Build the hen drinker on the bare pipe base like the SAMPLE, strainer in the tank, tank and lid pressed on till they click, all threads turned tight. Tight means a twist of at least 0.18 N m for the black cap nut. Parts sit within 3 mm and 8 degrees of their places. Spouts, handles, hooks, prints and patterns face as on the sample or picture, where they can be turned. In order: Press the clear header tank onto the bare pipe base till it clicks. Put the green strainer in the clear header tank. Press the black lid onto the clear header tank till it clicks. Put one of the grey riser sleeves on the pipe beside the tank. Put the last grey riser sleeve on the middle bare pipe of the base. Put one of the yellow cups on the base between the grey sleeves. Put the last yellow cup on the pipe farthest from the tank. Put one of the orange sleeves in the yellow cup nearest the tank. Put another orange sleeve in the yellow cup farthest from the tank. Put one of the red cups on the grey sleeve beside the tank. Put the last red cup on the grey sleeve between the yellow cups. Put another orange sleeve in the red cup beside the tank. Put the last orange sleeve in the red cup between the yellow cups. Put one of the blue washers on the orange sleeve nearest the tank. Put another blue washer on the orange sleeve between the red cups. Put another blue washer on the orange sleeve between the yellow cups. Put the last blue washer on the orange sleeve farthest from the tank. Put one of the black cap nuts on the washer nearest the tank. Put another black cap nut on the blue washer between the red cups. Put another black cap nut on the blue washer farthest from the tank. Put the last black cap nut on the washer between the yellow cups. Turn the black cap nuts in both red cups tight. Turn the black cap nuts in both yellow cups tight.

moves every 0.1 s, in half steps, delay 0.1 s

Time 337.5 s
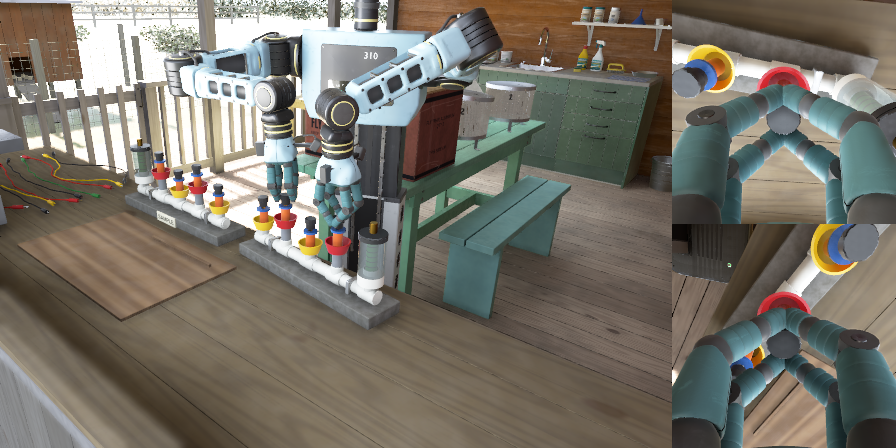C524 R474600521508600498479500402000t519496630i519506631m481505631r481496631e410543571 L503600490505600506575500434000t519504629i519495630m481495630r481505630e566516515

R502498502500664502500 L502498502500662500500
R502498502500664502500e508502491 L502498502500662500500
R502500502500664500500 L502498502498664500500
R502500502500664500500 L502498502498664500500
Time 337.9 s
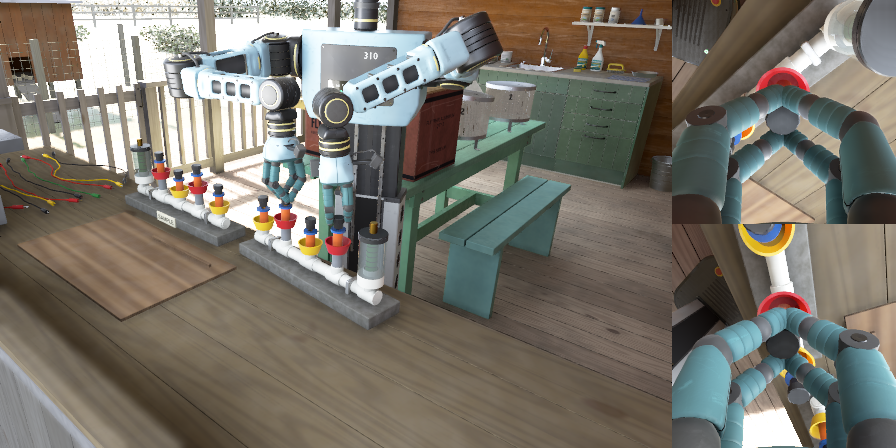C524 R474600521504600492411500455000t519497630i519506631m481505631r481496631e410544571 L503600490508600500495500400000t519504628i519495630m481495630r481505630e566517514

R504500501500664500500 L504498503498664500500
R504498501500664502500 L504498503500662500500
R504498501500664502500 L504498503500662500500e525506497
R502500500500664502500 L504498501500664500500
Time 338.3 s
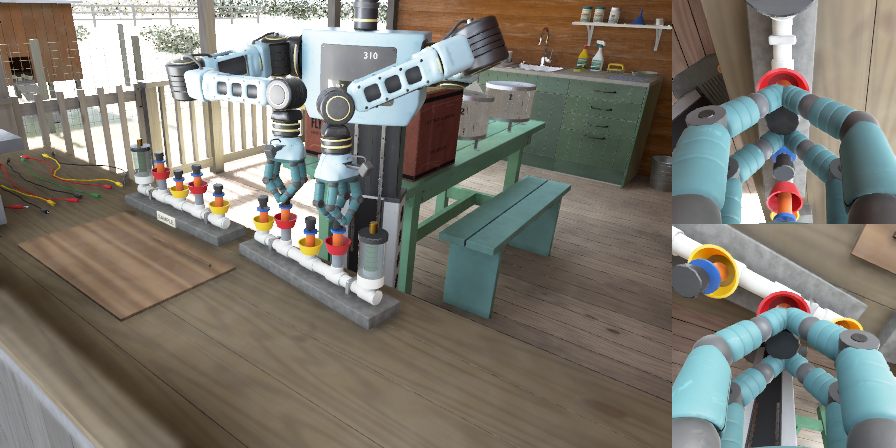C524 R474600521497600492409501541000t519497629i519506631m481505631r481496631e413546569 L503600490505600493419500441000t519504628i519495630m481496630r481505630e570519513

R502500498500664502500 L504498501498664500500
R502500498500664502500 L504498501498664500500
R500500498500662502500r500541461 L504498499498664500500
R500500498500662502500e514512491 L504500499500664500500
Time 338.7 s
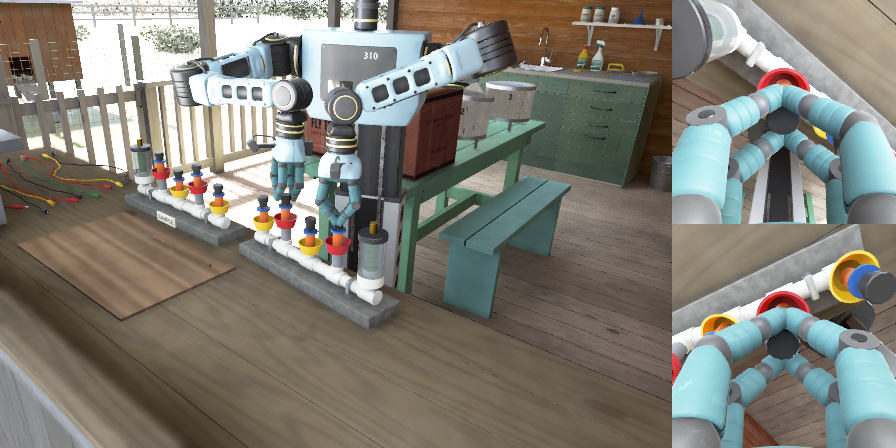C524 R474601521492600499486500599000t519497629i519506631m481505631r481496631e416549566 L503600490497600492407500536000t518504628i519495630m481496630r481505630e576521513

R500498500500664502500 L504498499500662502500
R498498500500664502500 L502498498500662500500
R498500500500664500500 L503498496500662500500e507520497
R498500500500664500500 L502498498500664500500
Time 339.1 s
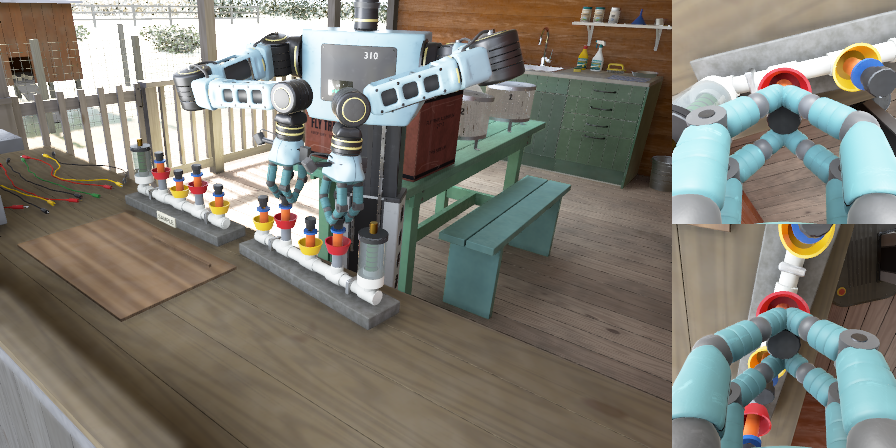C524 R474601521493600504559500581000t519497629i519506631m481505631r481496631e417551565 L503600490492600496459500591000t519504628i519495630m481496630r481505630e578524512

R498500502500664500500 L502500498500664500500
R498500502502664500500 L500500498500664500500
R498500502502654500500 L500500498500654500500
R498500502502614500500 L502500500502614500500
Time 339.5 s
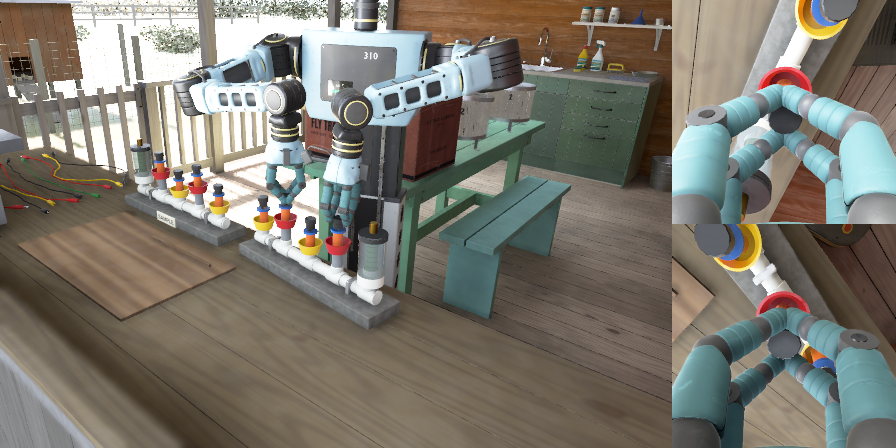C524 R474601521500600508600500504000t519497629i519506631m481505631r481496631e417554567 L503600490493600503545500589000t519504628i519495630m481496630r481505630e578528512

R500500502500566500500 L502498500502566500500
hold
hold
hold
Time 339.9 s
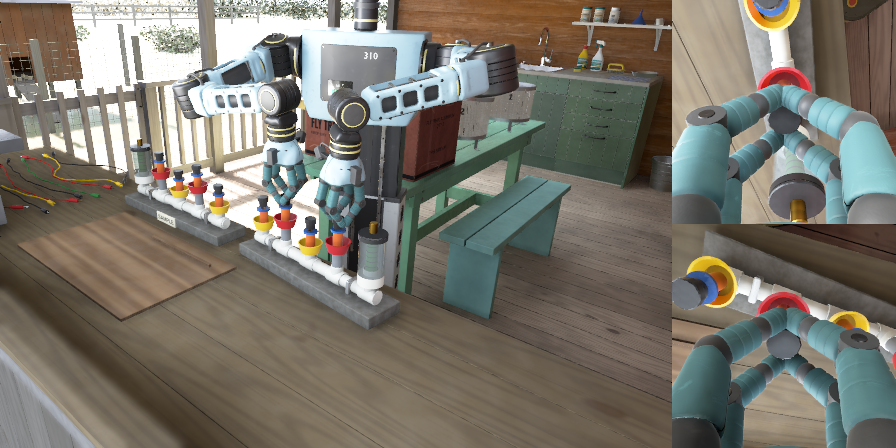C524 R474601521504600507590500456000t519497629i519506631m481505631r481496631e416556569 L503600490495600507583500556000t519504628i519495630m481496630r481505630e577530512

hold
R500498502500496500500t499528480i500458462m500459462r500541462 L502498500500496500500t500475482i500539465m500539464r500461465
R500498502500486500500t499520487i500467475m500468475r500532475 L502498500500486500500t500482489i500531477m500530477r500470477e498490502
R500498502500444500500t499502497i500490493m500491493r500509493 L502498500500444500500t500499498i500509494m500508494r500492494
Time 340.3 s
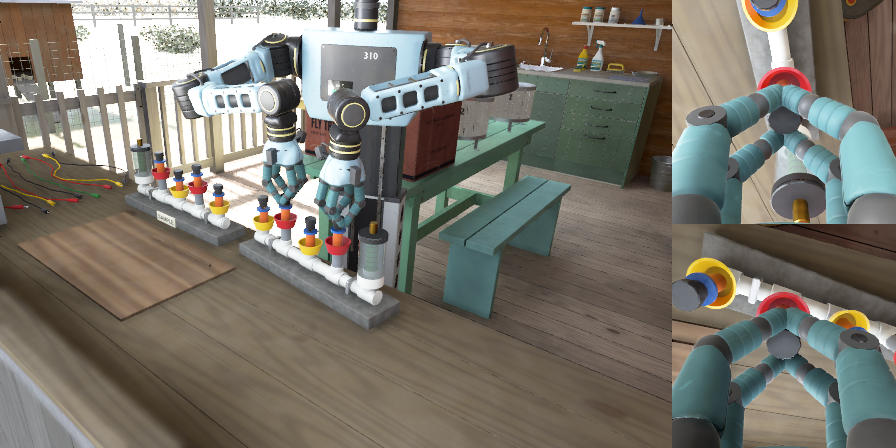C524 R474601521504600507590500457000t519497629i519506631m481505631r481496631e416556569 L503600490495600507582500557000t519504628i519495630m481496630r481505630e577529512

R502498502500398500500t499488501i500509500m500510500r500490500 L502498500500396500500t500512503i500491501m500490501r500510501
R502498500500362500500t500487502i500511501m500512501r500487501 L504498501500360500500t499512502i500488501m500488501r500512501
R504498501500346500500i500510501r500489501 L504500503500342500500i500489502
R504498503500338500500i500507501r500493501 L503500505500336500500t500505501i500492501r500507501
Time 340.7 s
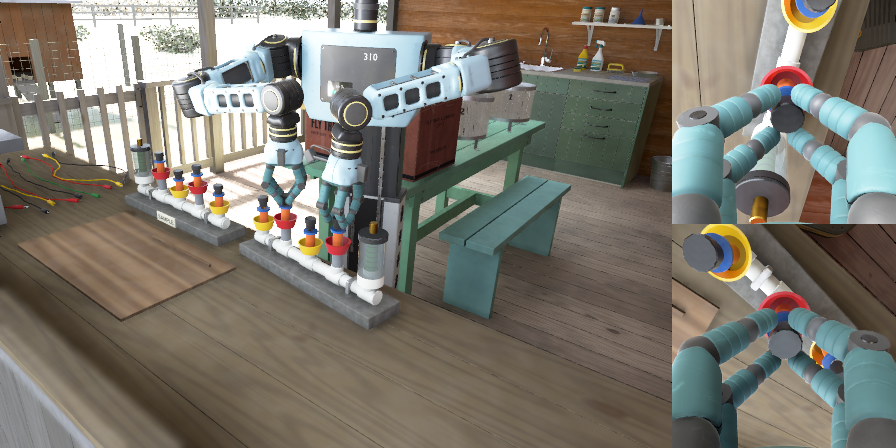C524 R474601521500600508600500508010t519486631i519513631m481513631r481488631e417554567 L503600490492600503543500590011t519514630i519488630m481487631r481513630e578527512

R503498505500336500500t500498500i500503500 L501498506500336502500i500497501e498480502
R501498504500336500500m500501500 L501498506500336502500
R501500504500336500500 L499498506500336502500e485474503
R501500504500336500500 L499500504502334500500
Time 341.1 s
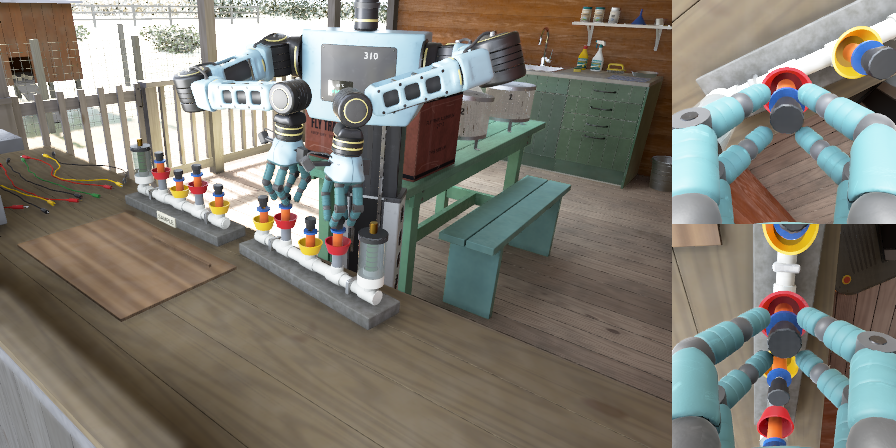C524 R474601521493600504557500582018t519483631i519517631m481517631r481483631e418551566 L503600490492600496457500590018t519517631i519483631m481483631r481517631e579524512

R501500504500336500500 L499500504502334500500
R501498504500334500500 L499498504500334500500
R499498504500334500500 L499498504500336500500e467484503
R499498504500336498500 L500498502498336500500
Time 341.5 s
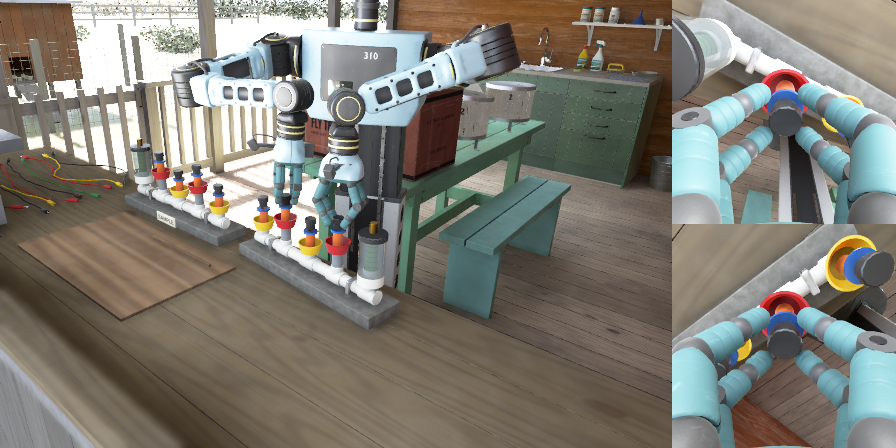C524 R474601521492600497471500596018t519483631i519517631m481517631r481483631e416548566 L503601490498600492402500522018t519517631i519483631m481483631r481517631e575521513

R499498504500336498500 L500498502500336500500
R500498502500336498500 L500498502500334500500
R500500502500336500500 L498498502500334500500e464490505
R498500502500336500500 L500498502500334500500
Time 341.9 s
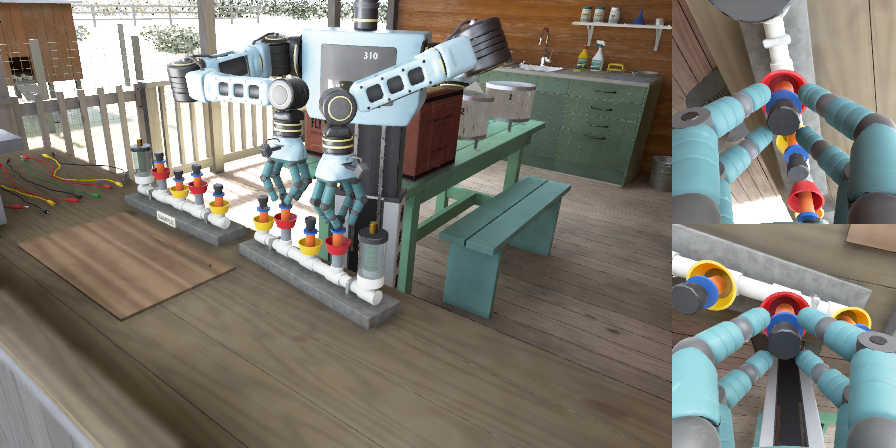C524 R474600521497600492407500537018t519483631i519517631m481517631r481483631e413546568 L503600490505600494422500437018t519517631i519483631m481483631r481517631e571519513

R498500502498334500500 L500498500500336500500
R500498502498334498500 L500498500500336500500
R500498502498334498500 L502500500500336500500
R500498502500336498500 L502500500500336500500
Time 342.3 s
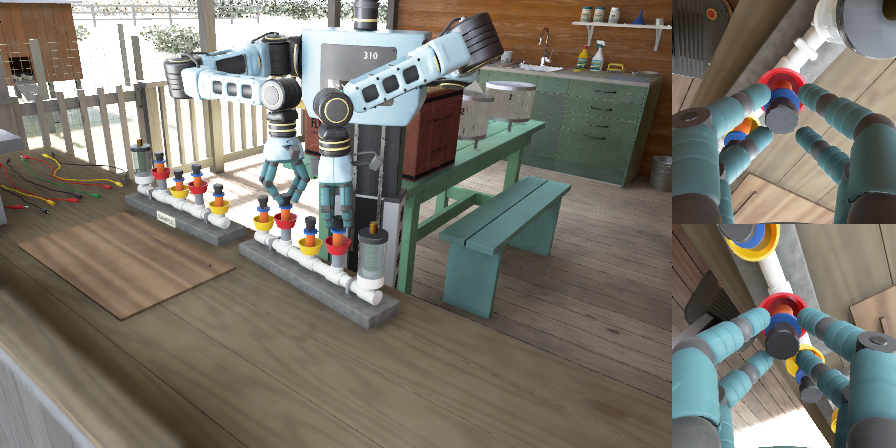C524 R474601521504600492413500450018t519483631i519517631m481517631r481483631e410545571 L503600490508600500501500400018t519517631i519483631m481483631r481517631e567517514

R500498500500336500500e501488496 L502500500500336500500e491490504
R500498500500336500500 L502498500502336500500
R502498500500334500500 L504498501502334500500
R502498500500334498500 L504498501502334500500
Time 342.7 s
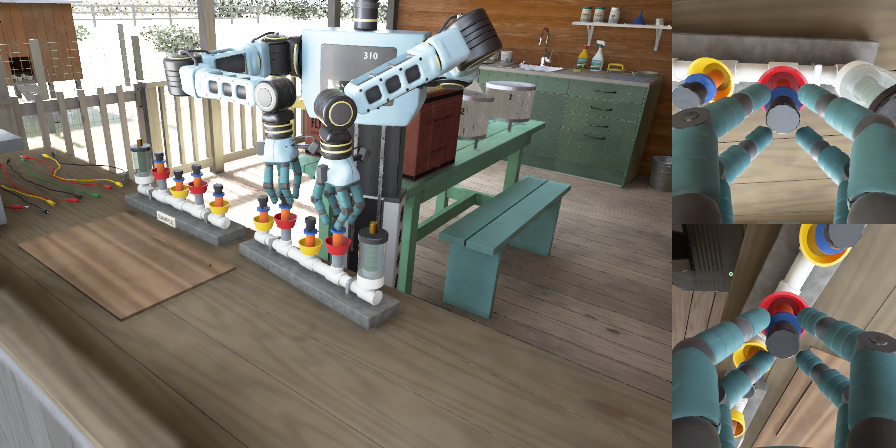C524 R474601521508600499496500400018t519483631i519517631m481517631r481483631e410543571 L503601490504600507585500447018t519517631i519483631m481483631r481517631e566515515

R502500500500342498500 L504498501500344500500
R502500500500386498500 L504498501500386500500
R502500502500434500500 L502498502500434500500
R502498502 L502498502
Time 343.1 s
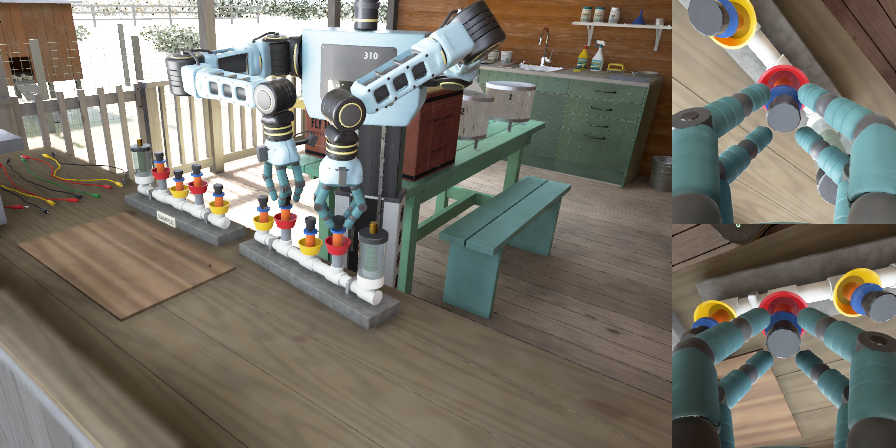C524 R474601521507600505558500419018t519483631i519517631m481517631r481483631e412543569 L503600490499600508599500511018t519517631i519483631m481483631r481517631e566513515

hold
hold
hold
Rt500505500i500495500m500495500r500505500 Lt500495500i500506500m500505500r500496500
R502500502500502500500 L502500502500502500500
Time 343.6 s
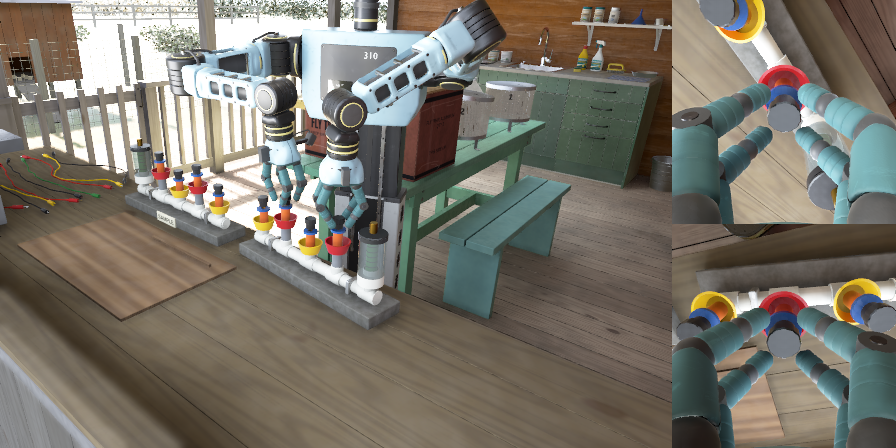C524 R474601521506600505564500423018t519483631i519517631m481517631r481483631e412542568 L503600490498600508598500518018t519517631i519483631m481483631r481517631e567512516

R502500502500504500500t500505500i500495500m500495500r500505500 L502500502500504500500t500495500i500506500m500505500r500495500
Rt500505500i500495500m500494500r500505500 L502500502500506500500t500495500i500506500m500505500r500495500
R502500502500506500500t500505500i500495500m500495500r500505500 Lt500495500i500506500m500505500r500495500
Rt500505500i500495500m500494500r500505500 L502498502500504500500t500495500i500501499m500505500r500495500
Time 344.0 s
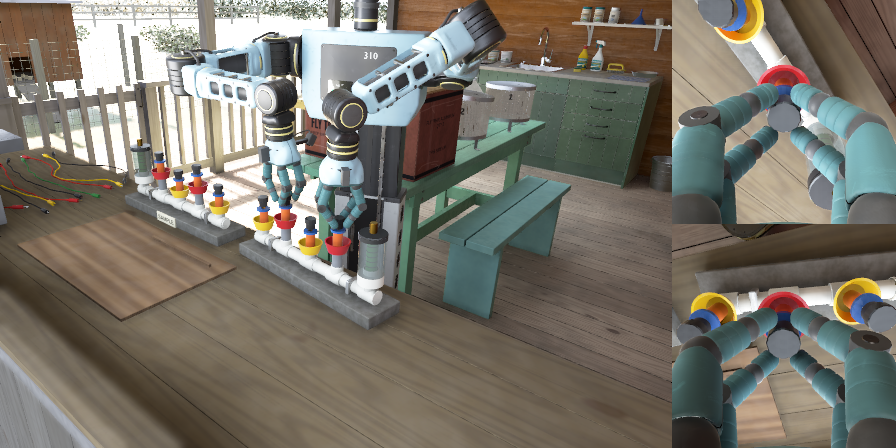C524 R474601521507600505563500422005t519489631i519511631m481511631r481489631e412543568 L503601490498600508599500516005t519511631i519489632m481489631r481512631e567513516

R502498502500506500500t500505500i500494500m500494500r500505500 L502498502500504500500t500494500i500500499m500505500r500495500
Rt500505498i500492497m500492497r500507497 L502498500500506500500m500505500r500495500
R500498502500506500500t500514493i500479489m500479489r500521489 L502500500500506500500t500498499i500503499m500501500r500499500
R500500502500516500500t500522487i500468478m500468478r500532478 L502500500500516500500t500488494i500519492m500516492r500484492
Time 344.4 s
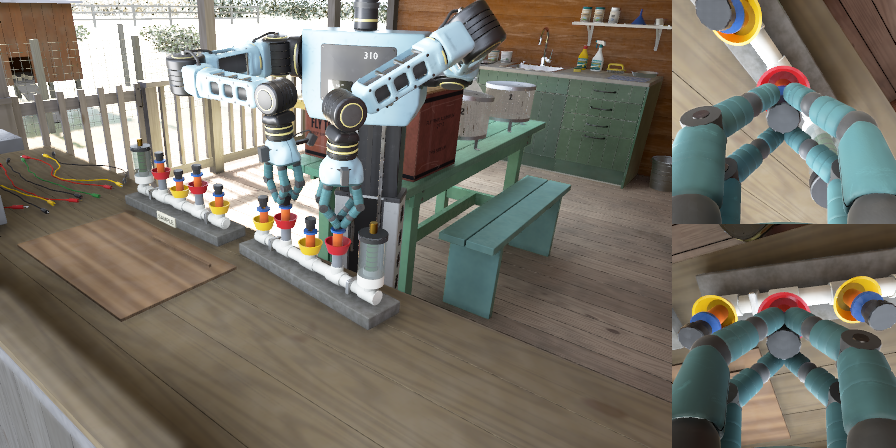C524 R474601521507600505561500421000t519493631i519507632m481507632r481493631e412543568 L503600490499600508599500514001t519507632i519489631m481493631r481508631e567513516

R500500502500556500500t500523486i500466476m500466475r500533476 L500500502500556500500t499479487i500532481m500529480r500471481
R500498502500602500500i500467476 L500498502500602500500t499472480i500541468m500539467r500461468
R499498504500638502500i500466475m500466475r500533476 L500498500500638500500t499471478i500543462m500542461r500459462
R499500504500654502500t499525483i500463470m500463470r500536471 L500498500500656500500m500541462
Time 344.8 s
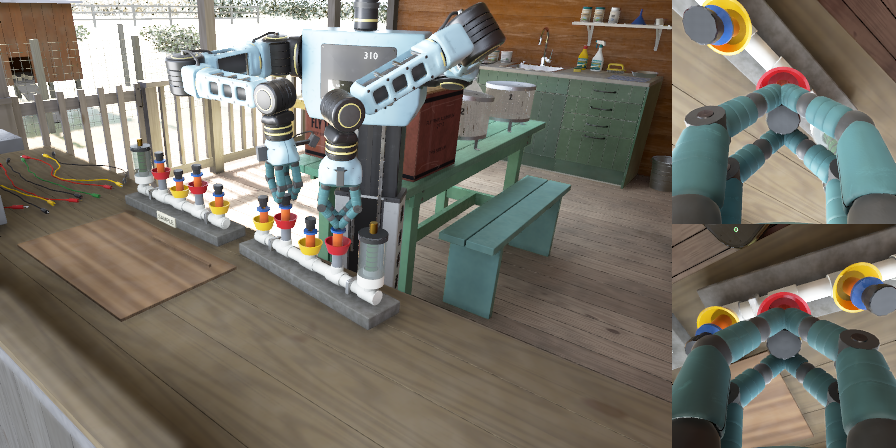C524 R474601521508600504540500408000t519496630i519505631m481505631r481495630e412543569 L503601490501600509600500490000t519503630i519493630m481496630r481505630e566514515

R501500504500662502500t499527481i500460466m500460465r500539466e490498510 L500498502498662500500e490512498
R502500502500664500500t499529478i500459461m500458460r500541462 L500498502498664502500
R502498502500664500500m500458461 L500498502500664500500
R502498502500664500500 L502498502500664500500
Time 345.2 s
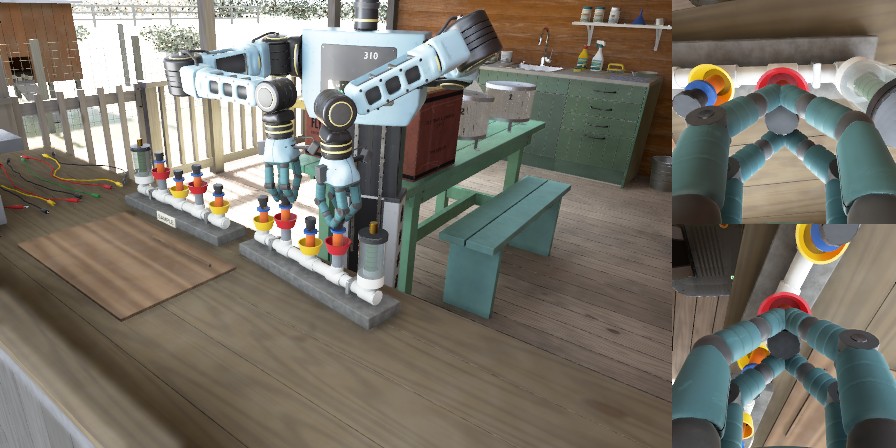C524 R474601521508600497457500410000t519496630i519505631m481505631r481496630e410543571 L503601490507600505557500418000t519502629i519494630m481496630r481505630e565517514

R502498502500666502500i500459462 L502498502500664500500
R502500502500666502500t500528479 L501498504500664500500
R502500502500666502500 L503498505498664500500
R502500502500664502500 L504498503498664500500e523506497
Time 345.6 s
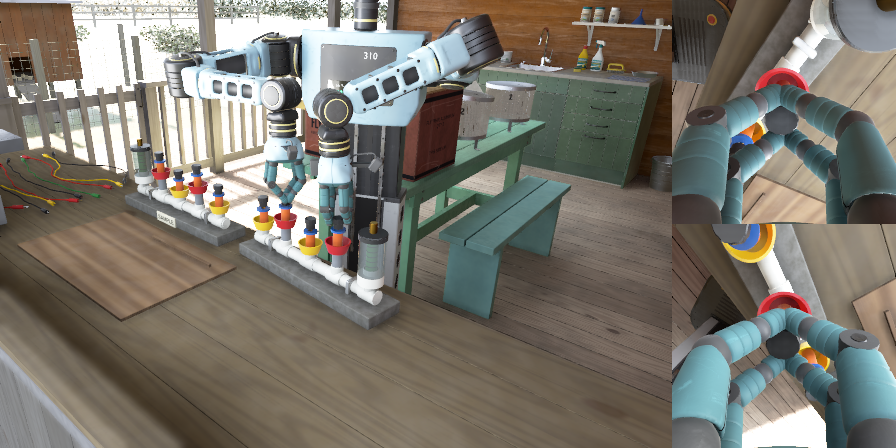C524 R474601521501600492401500488000t519496630i519505631m481505631r481496630e411545570 L503601490507600497461500408000t519502629i519494630m481496630r481505630e568519514

R502500500500664502500 L504498503498664500500
R504498501500664502500 L505498503500666500500
R502498500500666502500 L506498501500666500500
R502498500500666502500 L506498501500666500500e531514496
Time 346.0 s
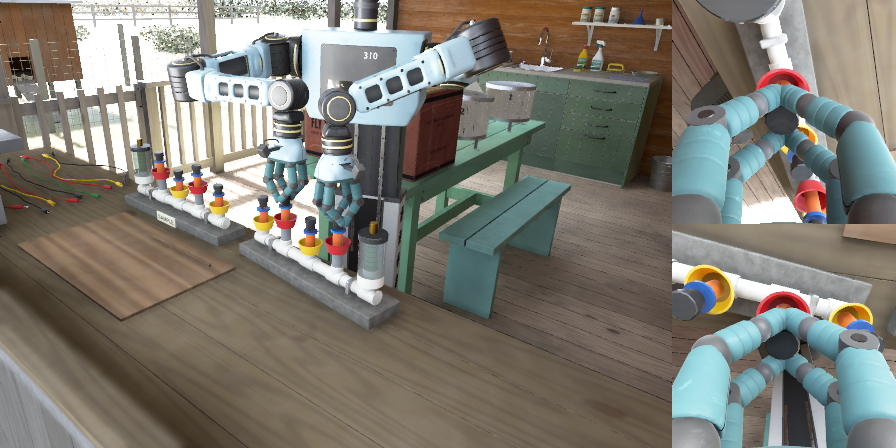C524 R474601521495600494421500562000t519496629i519505631m481505631r481496630e413546568 L503601490503600492408500462000t519503629i519494630m481496630r481505630e571520513

R502500498500666502500 L506498499500664502500
R502500498500664502500 L506498499500664502500
R500500498500664502500 L504498499500664502500
R500498500500664502500 L504500499498664500500e517518497
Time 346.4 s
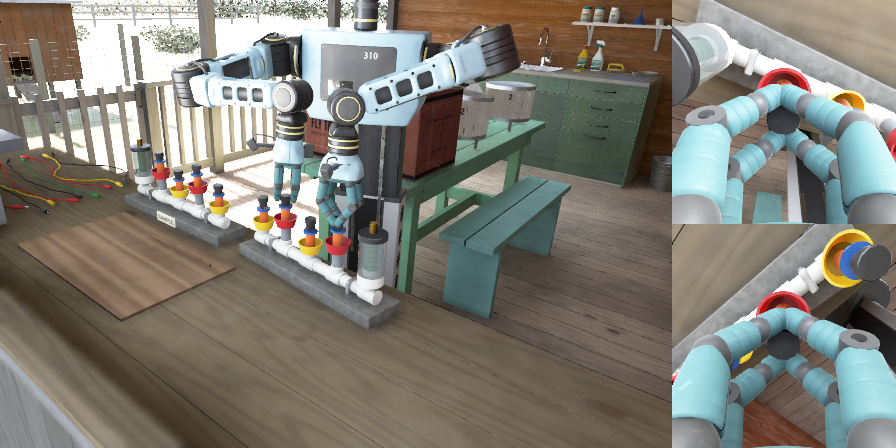C524 R474601521492600500499500600000t519496629i519505631m481505631r481496630e416549566 L503601490496600493413500549000t519503629i519494630m481496630r481505630e576522513

R498498500500666502500 L502500498498664500500
R498500500502666502500 L502500498500664500500
R498500500502666500500 L502498498500664500500
R498500502500656500500 L502500498500656502500
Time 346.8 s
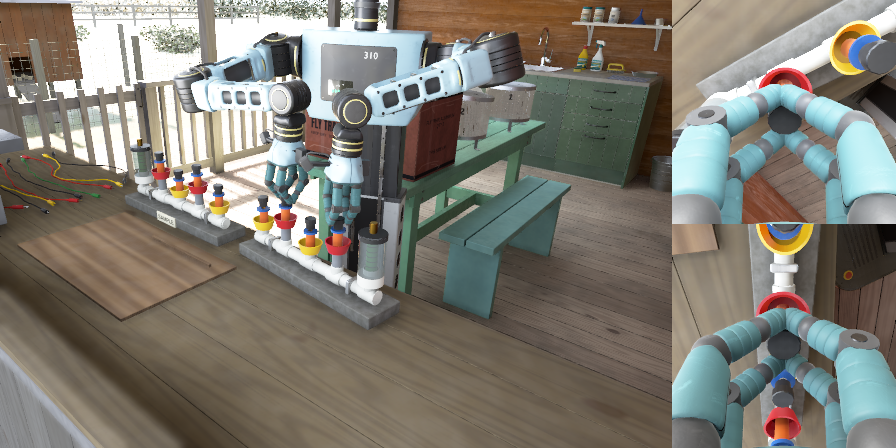C524 R474601521495600506578500563000t519496629i519505631m481505631r481496630e418552566 L503601490492600498483500599000t519503629i519494630m481496630r481505630e578525512

R498498502500614500500 L502498498500616502500
R500498502500566500500
L502498500500528500500
hold
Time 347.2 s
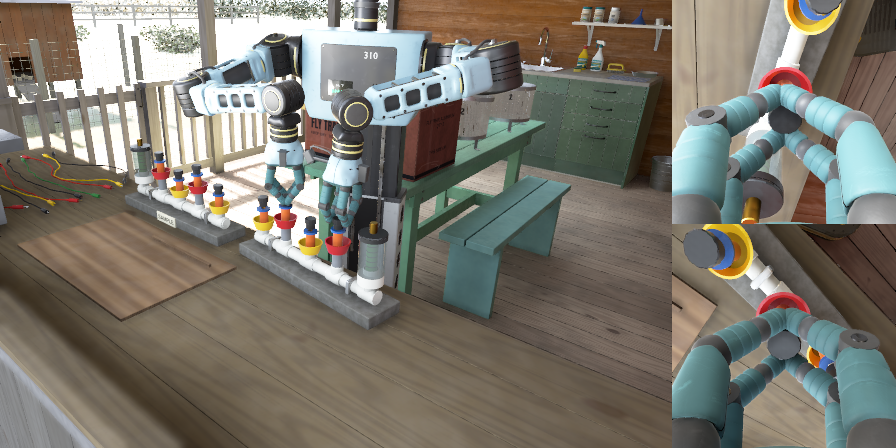C524 R474601521500600508600500499000t519496629i519505631m481505631r481496630e417554567 L503601490492600504550501586000t519503629i519494630m481496630r481505630e578528512

hold
hold
R500500502500534500500 L502500500500534500500
R500500502500564500500 L502500500500564500500e490500500
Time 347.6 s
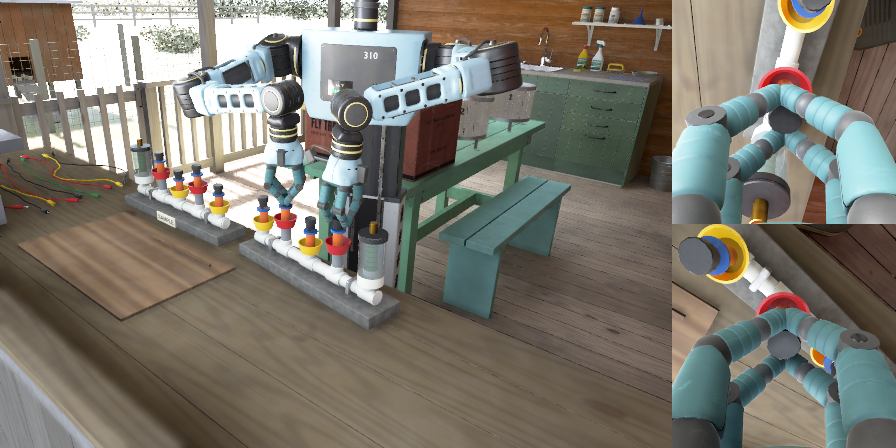C524 R474601521501600508600500494000t519496629i519505631m481505631r481496630e417554567 L503601490493600504554501584000t519503629i519494630m481496630r481505630e578528512

R500498502500564500500 L502500500500562500500
L502498500502540500500
R500498502
hold
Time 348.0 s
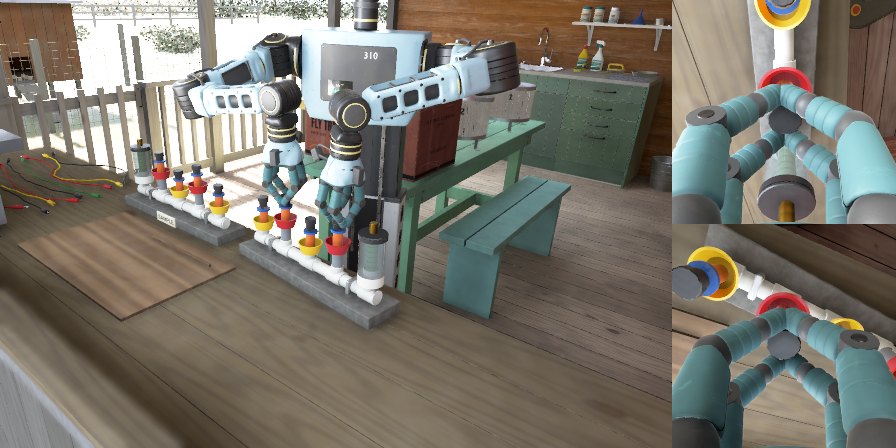C524 R474601521503600507594499465000t519496629i519505631m481505631r481496630e416556568 L503601490494600506577500564000t519503629i519494630m481496630r481505630e577529512

hold
hold
R500498502500496500500m500459461r500540463 L502498500500496500500t499473480i500541463m500540463r500460464
R500498502500486500500t499519487i500468475m500468474r500531476 L502498500500486500500t499481487i500533475m500531475r500469475
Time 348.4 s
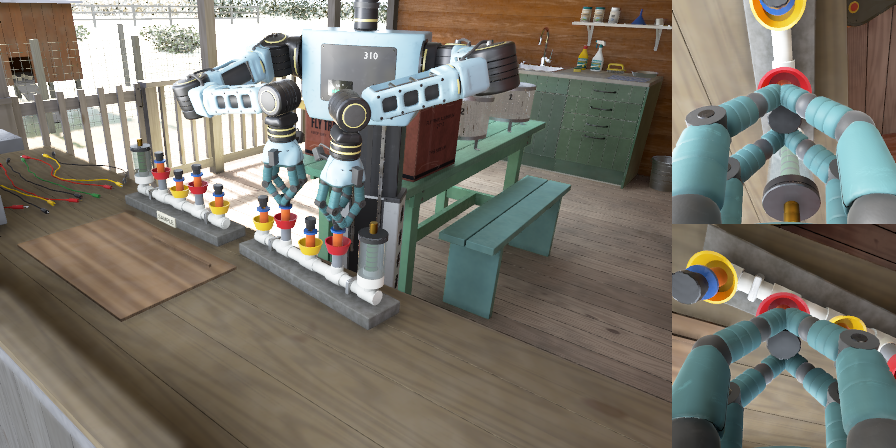C524 R474601521504600507593499464000t519496629i519505631m481505631r481496630e416556568 L503601490494600507578500563000t519503629i519494630m481496630r481505630e577529512

R500498502500444500500t500502497i500490493m500491492r500508493 L504500501500444500500t499499497i500510493m500508493r500491493
R502498502500398500500t500488502i500509500m500510500r500490501 L504500501500398500500t500513501i500492500m500489500r500509500
R502498502500362500500t500487502i500511501m500511501r500487501 L504500503500360500500t500513502i500489501m500488501r500512501
R504498503500344500500 L504498503500342500500m500489502
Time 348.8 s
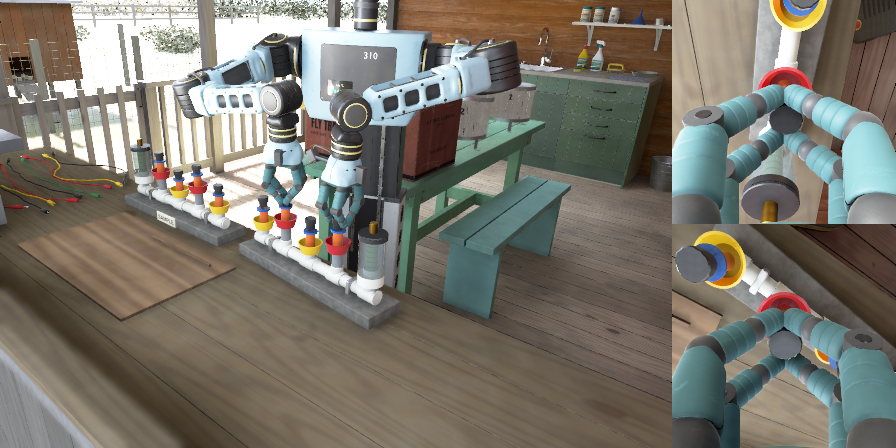C524 R474601521501600508600500495002t519491630i519509630m481509630r481492630e417555568 L503601490493600504554500584001t519509629i519492629m481492629r481508629e578528512

R504498503500338500500i500507501r500493501 L503498505500336500500t500506501i500493501e502480502
R504498503500336500500m500503500 L501498506502336500500t500502501r500503501
R501498504500336500500 L499498504500336500500e487474503
R501498504500336500500 L499500506500336500500
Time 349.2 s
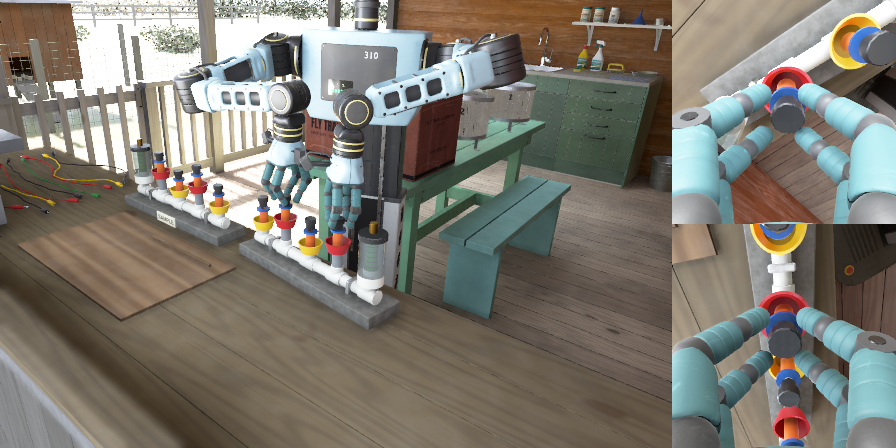C524 R474601521493600505559500581018t519483631i519517631m481517631r481483631e418551566 L504601490492600497459500591018t519518632i519483631m481483631r481517631e578524512

R501498504500338500500 L499498504500336500500t500499499
R501498504500338500500 L499498504500336500500
R501500504500336500500 L499498504500336500500e469482504
R499500504500336498500i500499500 L499500504500336500500
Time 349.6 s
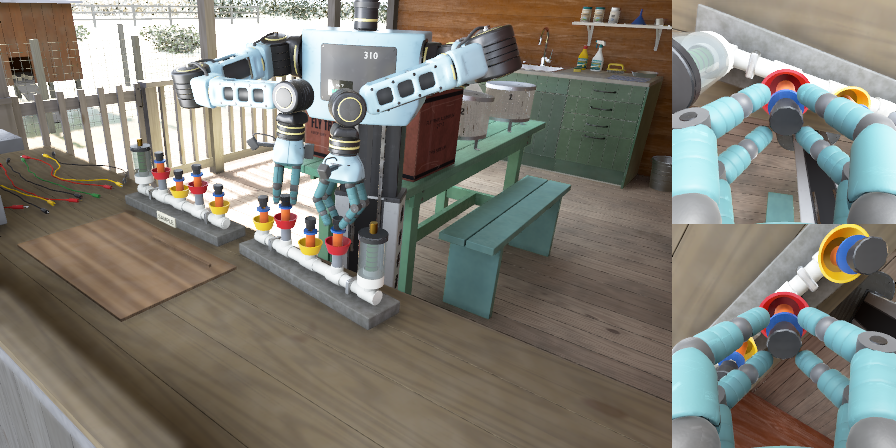C524 R474601521492600498485500599019t519483631i519518631m481517631r481483631e416549566 L503601490497600493407500536018t519517631i519483631m481483631r481517631e576522513

R499500504500336498500e479476514 L500498502500336500500
R499498504500336498500 L500498502498336500500
R500498502500336500500 L500498502500336500500
R499498504500336500500 L500498500500336500500e467492503
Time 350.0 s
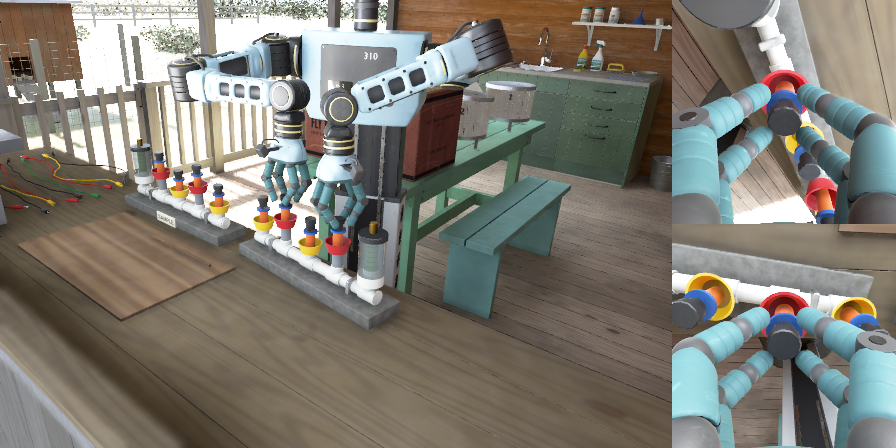C524 R474601521497600492408500540018t519483631i519517631m481517631r481483631e413545569 L503601490505600493420500440018t519517631i519483631m481483631r481517631e570519513

R499498504500336500500 L500498500500336500500
R500498502498336498500 L500498500500336500500
R498498502498336498500 L500500502500336498500
R498498500500336498500 L500500500500336500500
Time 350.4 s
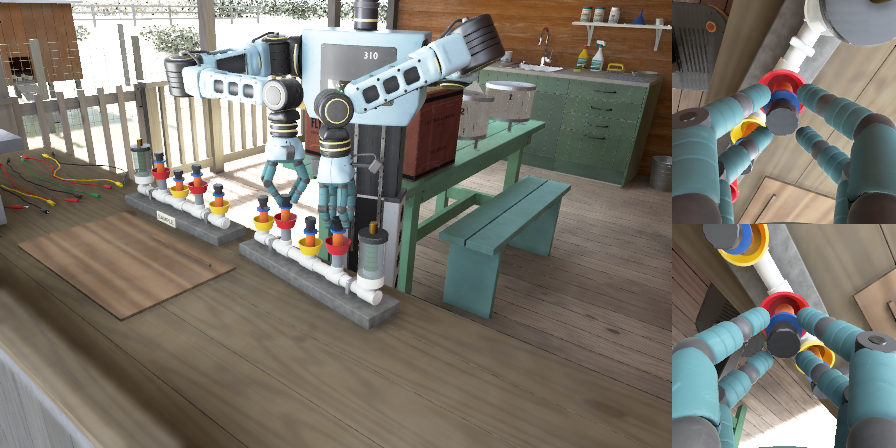C524 R474601521503600492407500464018t519483631i519517631m481517631r481483631e411543570 L503601490508600499486500401018t519517631i519483631m481483631r481517631e567518514

R500498500500336498500 L502500500500338500500
R500500500500336500500 L502498500500336500500e493488505
R502500500498336498500 L504498501502336500500
R502500500498336498500 L504498501502336500500
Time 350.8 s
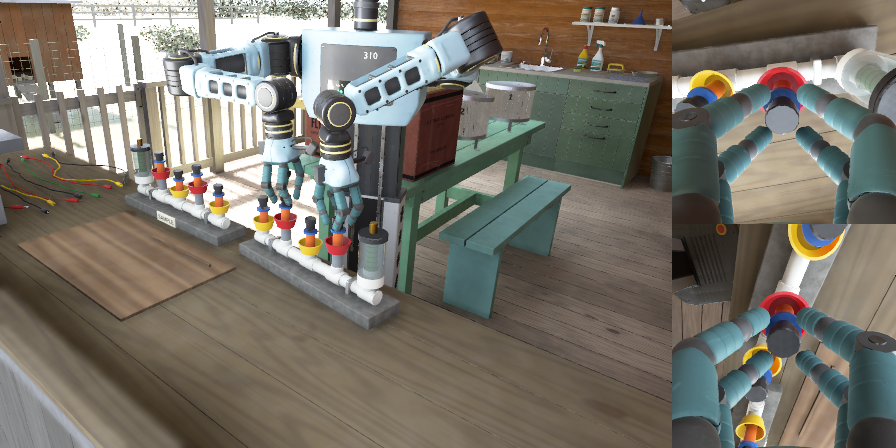C524 R474601521508600498480500402018t519483631i519517631m481517631r481483631e410543571 L503601490505600506576500435018t519517631i519483631m481483631r481517631e566516514

R502498500500336498500 L504498501500336500500
R502498500500344500500 L504498501500346500500
R502498500500386500500 L504498501500386500500
R502498502500434500500
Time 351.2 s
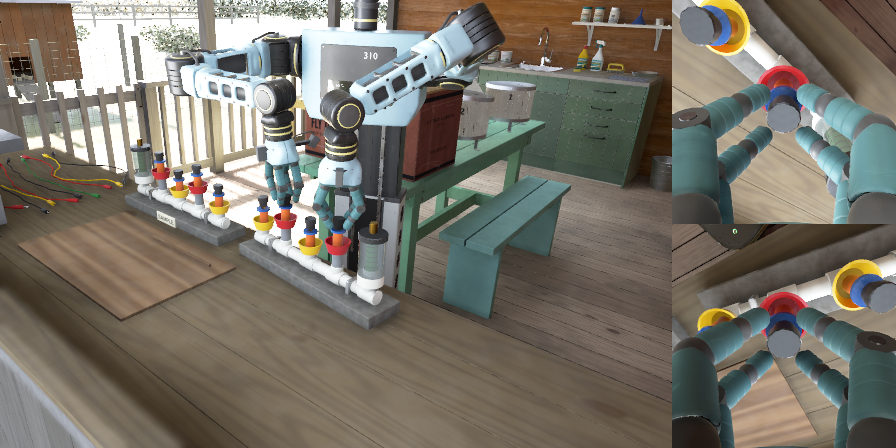C524 R474601521507600504553500415018t519483631i519517631m481517631r481483631e412543569 L503601490500600508600500504018t519517631i519483631m481483631r481517631e566514515

L502498502500472500500
hold
R500500502
hold
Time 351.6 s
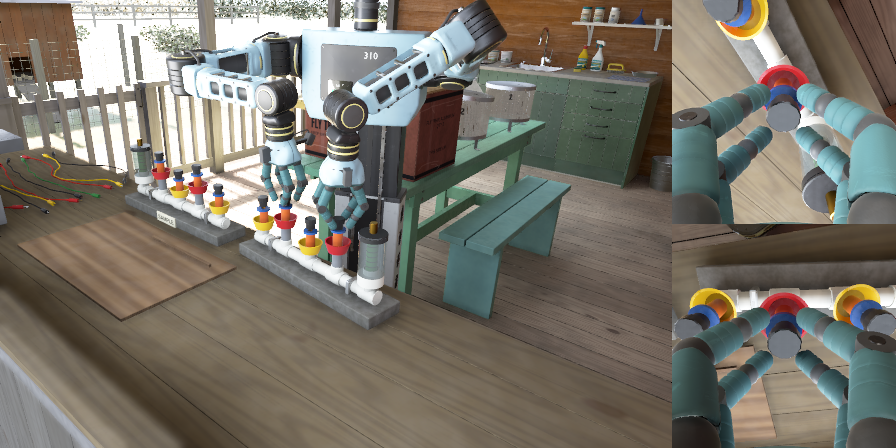C524 R474601521506600506568500427018t519483631i519517631m481517631r481483631e413542568 L503601490498600508597500524018t519517631i519483631m481483631r481517631e567512516

Rt500505500i500494500m500495500r500505500 Lt500496501i500504501m500505500r500495500
R502500502500502500500 L502500502500502500500
Rt500505500i500494500r500505500 Lt500496500i500505500m500505500r500494500
R502498502500504500500t500505500i500494500m500495500r500505500 L502500502500504500500t500494500i500506500m500505500r500494500
R500498500500504500500t500505500i500494500m500495500r500505500 L502498502500504500500t500494500i500506500m500505500r500494500
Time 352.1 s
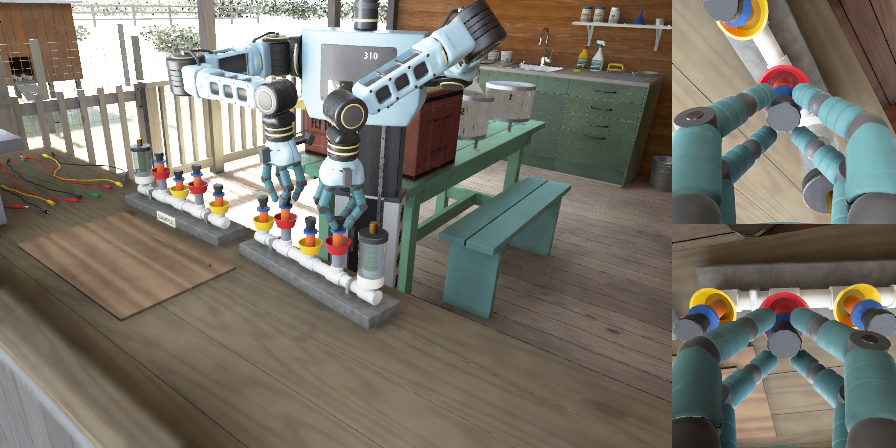C524 R474601521506600506568500427007t519488631i519511631m481512631r481488631e413543568 L503601490498600508597500523010t519513631i519487631m481488631r481512631e567512516

R500498500500506500500t500505500i500494500m500495500r500505500 L502498502500506500500t500495500i500506500m500505500r500494500
Rt500505500m500495500r500505500 Lt500500499i500500499m500505500r500494500
R502500502500504500500t500503500i500498499m500497500r500503500 L502500502500504500500t500494497i500510496m500508497r500492497
R502500502500504500500t500511495i500482491m500485493r500515493 L500500502500504500500t500485493i500522488m500520489r500481489
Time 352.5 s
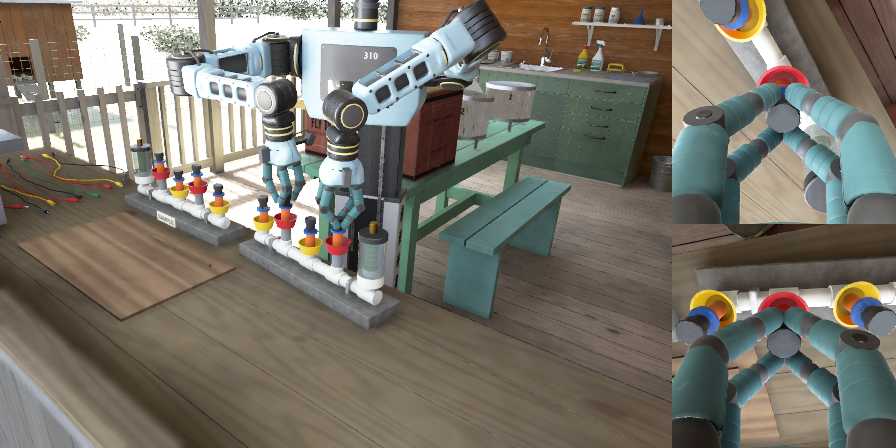C524 R474601521507600506566500425000t519492632i519507632m481508631r481493631e413543568 L503601490498600508598500521002t519508631i519490632m481492631r481507632e567513516

R500500502500506500500t500517491i500473484m500476486r500524486 L500498502500506500500t499479489i500531481m500528481r500472481
R500500502500516500500t500519489i500470481m500472482r500528482 L502498500500516500500t499479488i500532478m500531478r500469477
R500500502500556502500t499521486i500467476m500469478r500531478 L502498500500556500500t499478486i500535474m500534474r500466474
R500500502500602502500t499524484i500464472m500466474r500534474 L500498500500602500500t500475483i500538469m500537469r500464469
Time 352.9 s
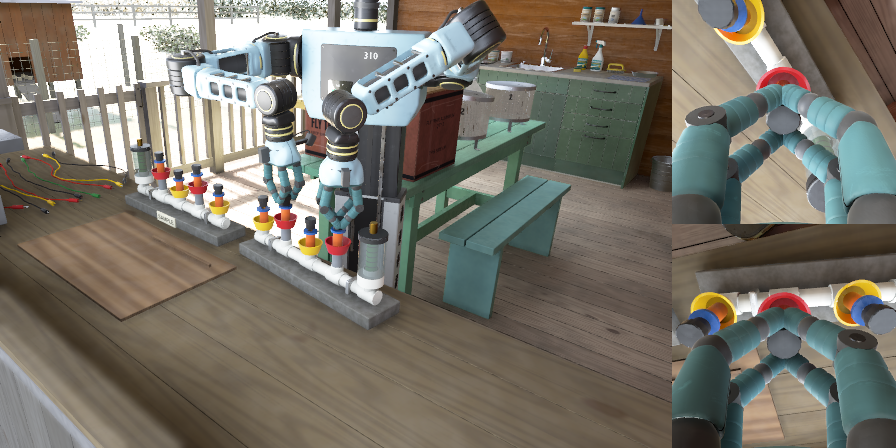C524 R474601521507600506563500423000t519495631i519505631m481506631r481495631e412543568 L503601490499600508599500517000t519504629i519494630m481495630r481504630e567513515

R500500502500638502500 L500498500500638500500t500473480i500540464m500540464r500461464
R500498502500656500500t500526482i500461467m500463469r500536469e487498514 L500498500500656500500i500541463m500540463r500460463
R500498502500662500500t500528480i500458462m500460465r500539465 L500498500500662500500
R502498502498664500500t500529478i500457459m500459462r500540462 L500498502500664500500e494510499
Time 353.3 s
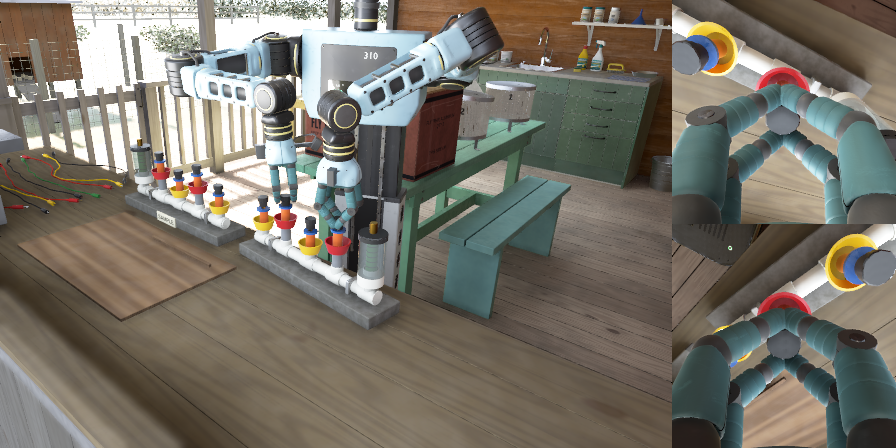C524 R474601521508600501506500400000t519496630i519505631m481505630r481496630e411543570 L503601490504600508590500456000t519503629i519494630m481495630r481504630e566516515

R502500502500664502500 L500498502500664500500
R501500504500666502500 L499498504500664500500
R502500502500666502500 L501498504500664500500
R502500502500666502500 L501498504500664500500
